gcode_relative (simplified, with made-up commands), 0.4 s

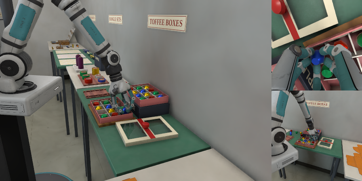R 522 100 49, 30 -9 -95, -57 79 -25, 29, tips 0 -22 147, 22 -7 146, 14 19 147, -13 18 146, -21 -6 147. Base. Camera 631 -782 473, -6 94 -34, 100 8 3

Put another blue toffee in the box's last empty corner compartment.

G91 G1 X0.0 Y0.1 Z-2.8 A0.0 B0.0 C0.0 S31.0
M100 (thumb) 0.0 -7.8 3.2
M100 (index) 10.5 -2.8 4.6
M100 (middle) 5.6 10.3 5.0
M100 (ring) -4.1 7.2 4.0
M100 (little) -10.6 -2.6 4.8
